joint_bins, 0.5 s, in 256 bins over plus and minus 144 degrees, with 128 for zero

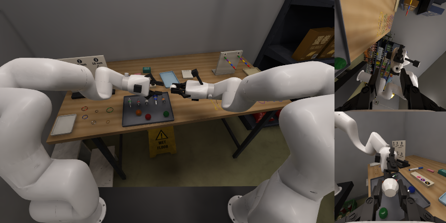R joints 46 10 -41 128 105 82 -130, 541 -50 180, 18 98 -3, 98 -18 -9, 33. L joints -1 17 9 112 84 78 -20, 557 42 168, -4 -99 -17, 30 -17 94, 43. Camera -23 0 644, 66 0 -75, -1 -100 0

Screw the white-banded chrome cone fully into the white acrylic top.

128 127 124 129 125 130 100 1 136 117 129 134 97 99 146 123
